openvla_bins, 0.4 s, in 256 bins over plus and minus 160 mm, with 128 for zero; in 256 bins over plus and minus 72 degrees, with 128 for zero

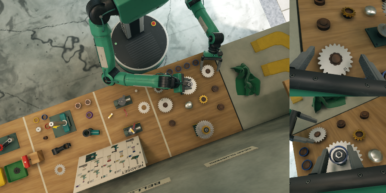R 276 -77 1317, 78 2 63, 4 100 -8, 42. L 434 -184 1427, -4 84 54, -100 -5 0, 102. Base. Camera 1457, 0 -9 -100

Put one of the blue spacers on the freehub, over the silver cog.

128 129 138 128 128 128 74 128 128 128 128 128 128 236 128 128 128
